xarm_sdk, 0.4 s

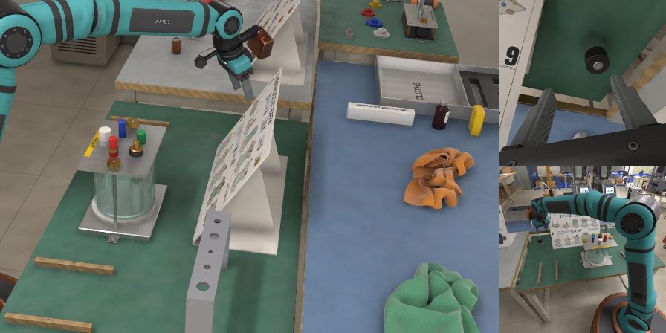R 820 311 917, 34 9 -94, -27 96 0, 59. Camera 334 -1427 1841, 24 80 -54, 97 -24 7
arm.set_servo_cartesian([820.4, 311.1, 916.9, -179.9, 20.4, -164.0])
arm.set_gripper_position(458)

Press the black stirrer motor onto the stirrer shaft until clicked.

arm.set_servo_cartesian([860.7, 347.1, 856.9, -180.3, 20.9, -161.0])
